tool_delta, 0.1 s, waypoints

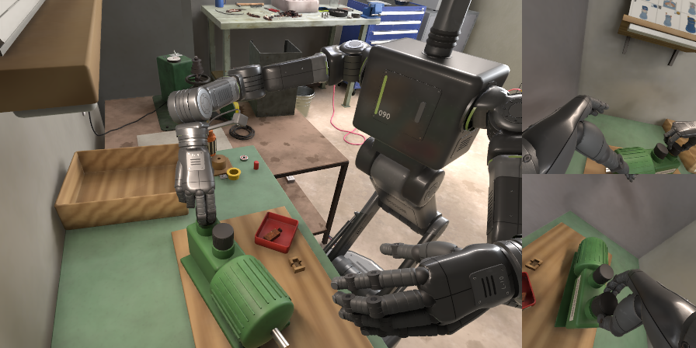R -94 486 505, 0 100 0, 20 0 -98, 36, tips 15 22 124, 24 73 125, 6 72 125, -10 43 56, -22 42 51. L 150 320 243, -64 58 51, 72 20 67, 96, tips 15 12 123, 21 -106 124, 4 -106 125, -13 -107 122, -28 -104 102. Base. Camera 670, 3 60 80, 100 -6 0

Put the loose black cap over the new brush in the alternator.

R500501500500501565484t502519496i499489497m500492498r500500500l500500500 L500500500500500500500 B500500500
